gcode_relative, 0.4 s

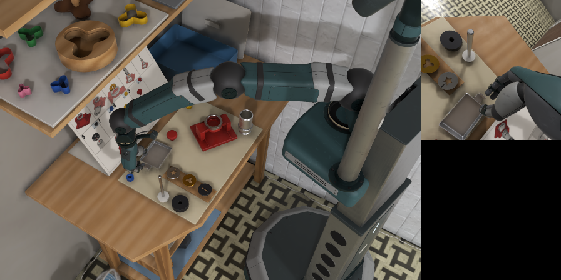R 518 420 92, 19 -57 -80, -26 76 -60, 23, tips 15 27 124, 21 65 125, 4 66 125. Base. Camera -297 872 1426, 43 -40 -81, -69 -72 -1

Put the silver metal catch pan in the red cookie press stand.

G91 G1 X-0.4 Y-0.2 Z-7.7 A0.0 B0.0 C0.5 S22.9
